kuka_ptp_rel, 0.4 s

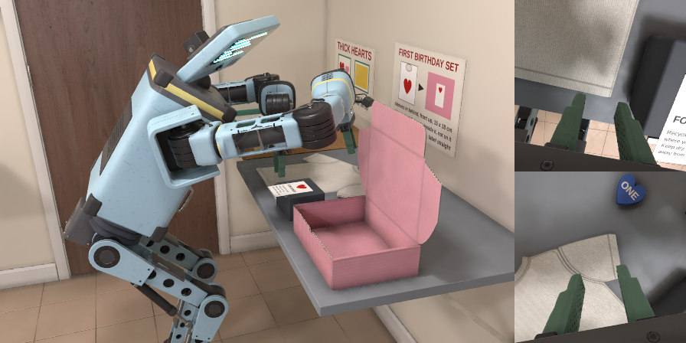R joints 137 32 -89 96 86 -98 93, 577 -170 158, 23 -14 -96, -50 -86 1, 35. L joints 129 -6 -86 99 95 -93 105, 362 -116 89, 1 -1 -100, 0 -100 1, 32. Torso joints 293. Base. Camera -31 -1507 672, 21 90 -37, 97 -24 -4

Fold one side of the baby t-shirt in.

R: PTP_REL {A1 -5.50, A2 1.02, A3 -3.39, A4 2.68, A5 -5.18, A6 5.45, A7 2.37}
L: PTP_REL {A1 -1.94, A2 0.03, A3 -3.83, A4 0.40, A5 -2.43, A6 3.33, A7 0.09}
SET_torso({t1 1.2})
